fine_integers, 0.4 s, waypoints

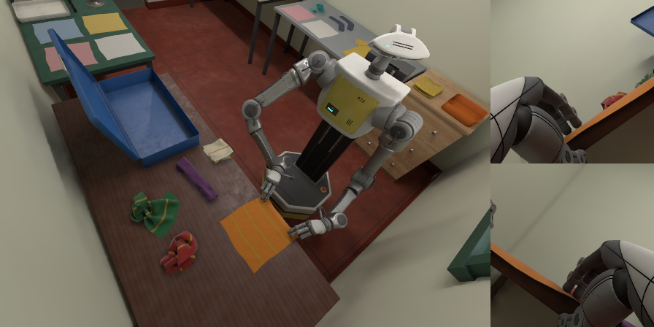R 595 33 774, 80 24 -55, 52 15 84, 28, tips 15 29 134, 26 73 135, 7 73 136, -11 44 72. L 614 245 773, 78 -30 -55, -52 20 -83, 29, tips 15 -29 134, 26 -74 136, 7 -74 135, -11 -43 71. Base. Camera 1065 205 1776, -44 -32 -84, -74 66 14
59481,3300,77378,14066,18855,10230,2757,1501,2910,13433,2567,7270,13542,679,7304,13551,-1079,4350,7177,61426,24482,77281,-13485,19554,-10533,2874,1508,-2930,13393,2578,-7411,13551,673,-7437,13527,-1081,-4313,7103,0,0,0

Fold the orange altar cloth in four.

59629,3354,77838,14066,18856,10236,1790,1618,3397,13407,2569,6651,13546,678,6690,13508,-1081,4351,7080,61650,24394,77804,-13475,19564,-10526,2064,1535,-3500,13307,2489,-6937,13469,673,-6957,13432,-1081,-4379,7004,6,4,0
